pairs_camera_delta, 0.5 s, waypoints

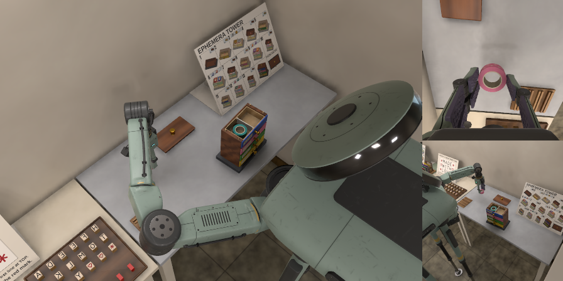R -218 65 1304, -1 59 81, 78 51 -36, 48. Base. Camera 2005, 0 -59 -81

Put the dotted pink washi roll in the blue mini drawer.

position x=+165 y=-108 z=-35 rotation rx=+0.0 ry=+0.3 rz=-0.3 grip=-5 | base forward=+0 left=+0 turn_left=+0.0
